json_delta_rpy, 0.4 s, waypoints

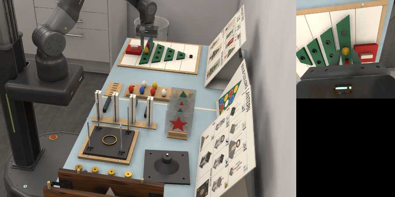R 452 322 53, 0 0 -100, -100 0 0, 33. Base. Camera 760 -1529 1041, -13 81 -57, 98 17 2

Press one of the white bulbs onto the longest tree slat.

{"arm": {"position": {"x": 4.7, "y": -35.0, "z": 39.1}}, "base": {"forward": 0.0, "left": 0.1, "turn_left": 0.0}}
